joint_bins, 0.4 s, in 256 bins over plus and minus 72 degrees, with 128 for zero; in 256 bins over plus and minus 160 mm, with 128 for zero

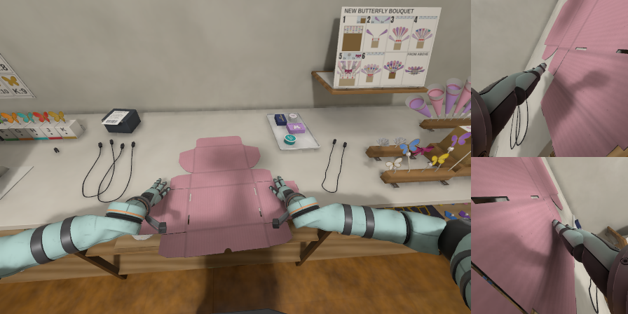R joints 45 57 -67 116 30 -83 98, 487 -215 793, 19 -18 -96, 98 10 17, 26, tips 47 87 62, 23 121 80, 3 130 85. L joints 43 62 -60 123 38 -88 94, 476 232 834, 18 19 -97, -98 11 -16, 22, tips 46 -87 62, 27 -117 85, 5 -128 88. Torso joints 240. Base. Camera 147 -6 1368, 71 -6 -70, -7 -100 1

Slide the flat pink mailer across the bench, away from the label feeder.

128 128 128 128 128 128 128 69 128 128 128 128 128 128 128 127 129 128 128 129 129 129 127 128 80 128 128 128 126 126 126 128 127 127 128 128 128 128
